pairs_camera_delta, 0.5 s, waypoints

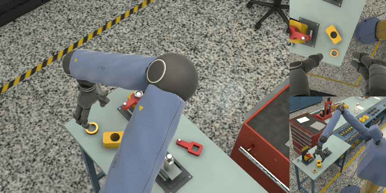R -201 65 1497, 0 56 83, -56 68 -47, 87, tips 0 -57 177, 15 53 178, -15 53 178. Camera 1496, 0 -56 -83

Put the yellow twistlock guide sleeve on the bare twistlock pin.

position x=+74 y=+88 z=+99 rotation rx=+0.1 ry=-20.4 rz=-30.3 grip=-4 thumb thumb_x=+0 thumb_y=+3 thumb_z=+0 index index_x=+0 index_y=-1 index_z=+0 middle middle_x=+0 middle_y=-1 middle_z=+0
